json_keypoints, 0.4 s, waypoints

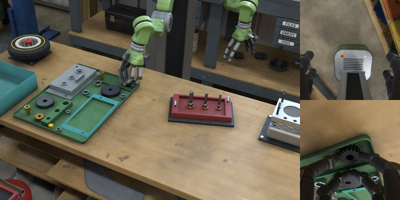R 303 -540 28, 5 -37 -93, 99 15 0, 28, tips 18 -22 146, 18 22 146, -18 7 146, -18 -3 146. L 386 46 31, 0 0 -100, 0 -100 0, 126, tips 18 74 147, 18 -74 147, -18 -74 147, -18 74 147. Base. Camera 1540 -1240 984, -67 45 -60, 54 84 2
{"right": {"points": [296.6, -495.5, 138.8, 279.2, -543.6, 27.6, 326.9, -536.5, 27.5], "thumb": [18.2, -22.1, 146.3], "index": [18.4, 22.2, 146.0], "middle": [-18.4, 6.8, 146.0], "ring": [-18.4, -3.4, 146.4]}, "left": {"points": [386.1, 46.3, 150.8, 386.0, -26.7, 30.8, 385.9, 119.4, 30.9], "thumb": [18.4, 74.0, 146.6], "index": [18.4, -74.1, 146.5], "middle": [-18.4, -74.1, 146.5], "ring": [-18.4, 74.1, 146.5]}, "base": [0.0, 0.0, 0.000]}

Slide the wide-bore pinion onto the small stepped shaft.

{"right": {"points": [296.6, -495.7, 143.0, 286.3, -542.7, 31.7, 320.1, -537.7, 31.7], "thumb": [18.2, -14.0, 143.3], "index": [18.4, 11.1, 142.9], "middle": [-18.4, -4.4, 140.9], "ring": [-18.4, 9.7, 140.3]}, "left": {"points": [386.1, 46.4, 150.8, 385.9, -26.7, 30.8, 385.9, 119.4, 30.8]}, "base": [0.0, 0.2, 0.000]}
